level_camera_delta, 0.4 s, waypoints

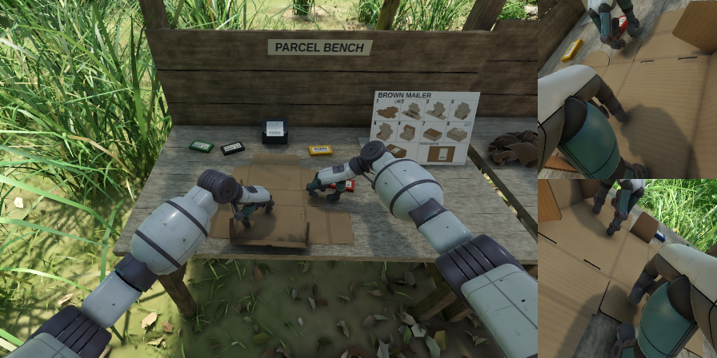R 200 754 642, -18 98 2, -98 -18 10, 17, tips 25 32 134, 26 84 135, 9 54 93. L -38 743 541, 0 100 1, -77 1 -64, 45, tips 21 -13 153, 21 -102 154, 9 -54 82. Base. Head 0 46. Camera 766, 0 72 70, 100 0 0

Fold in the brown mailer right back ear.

R500514501500500500499t500500500i500499500m500500499 L498517499500500499502t500501501i500497500m500500506 B500500500 E499500
